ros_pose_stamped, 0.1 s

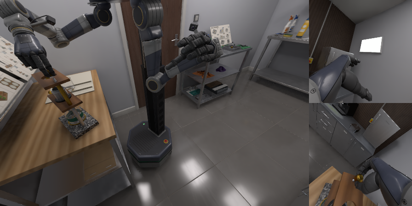R 484 40 1206, 2 5 -100, 15 99 5, 18, tips 15 29 124, 23 62 125, 6 62 125, -10 43 56, -22 41 51. L 239 478 1280, 92 -28 -26, -38 -63 -67, 96, tips 15 12 123, 21 -106 124, 4 -106 125, -13 -107 122, -28 -104 102. Base. Camera 497 667 1385, -53 -58 -62, -71 70 -5
right_pose: {position: {x: 0.4842, y: 0.0404, z: 1.2056}, orientation: {x: 0.075, y: 0.997, z: 0.026, w: 0.008}}
right_gripper: {position: 0.0178}
right_thumb: {thumb_x: 0.0153, thumb_y: 0.0291, thumb_z: 0.1240}
right_index: {index_x: 0.0235, index_y: 0.0620, index_z: 0.1252}
right_middle: {middle_x: 0.0058, middle_y: 0.0618, middle_z: 0.1255}
right_ring: {ring_x: -0.0100, ring_y: 0.0428, ring_z: 0.0556}
right_little: {little_x: -0.0218, little_y: 0.0414, little_z: 0.0508}
left_pose: {position: {x: 0.2394, y: 0.4776, z: 1.2803}, orientation: {x: -0.682, y: 0.403, z: -0.593, w: 0.143}}
left_gripper: {position: 0.0960}
left_thumb: {thumb_x: 0.0150, thumb_y: 0.0120, thumb_z: 0.1231}
left_index: {index_x: 0.0211, index_y: -0.1057, index_z: 0.1242}
left_middle: {middle_x: 0.0040, middle_y: -0.1062, middle_z: 0.1253}
left_ring: {ring_x: -0.0125, ring_y: -0.1069, ring_z: 0.1215}
left_little: {little_x: -0.0281, little_y: -0.1044, little_z: 0.1022}
base: {forward: 0.0000, left: 0.0000, turn_left: 0.000}

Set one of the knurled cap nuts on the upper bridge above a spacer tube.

right_pose: {position: {x: 0.4846, y: 0.0406, z: 1.1980}, orientation: {x: 0.075, y: 0.997, z: 0.027, w: 0.008}}
right_gripper: {position: 0.0031}
right_thumb: {thumb_x: 0.0170, thumb_y: 0.0462, thumb_z: 0.1189}
right_index: {index_x: 0.0220, index_y: 0.0529, index_z: 0.1223}
right_middle: {middle_x: 0.0057, middle_y: 0.0546, middle_z: 0.1227}
right_ring: {ring_x: -0.0101, ring_y: 0.0426, ring_z: 0.0556}
right_little: {little_x: -0.0214, little_y: 0.0414, little_z: 0.0508}
left_pose: {position: {x: 0.2394, y: 0.4775, z: 1.2803}, orientation: {x: -0.683, y: 0.404, z: -0.592, w: 0.144}}
base: {forward: 0.0000, left: 0.0002, turn_left: 0.000}
